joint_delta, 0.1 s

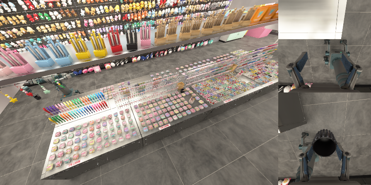R joints 143 55 -112 122 110 -86 62, 449 -231 231, 0 -1 -100, 0 -100 1, 65. L joints 130 56 -97 122 106 -93 65, 448 228 230, 0 -1 -100, 0 -100 1, 96. Torso joints 134. Base. Camera 2225 1410 1488, -66 16 -73, 31 95 -6

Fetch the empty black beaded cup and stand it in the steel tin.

R500500500499501499500493 B495516490
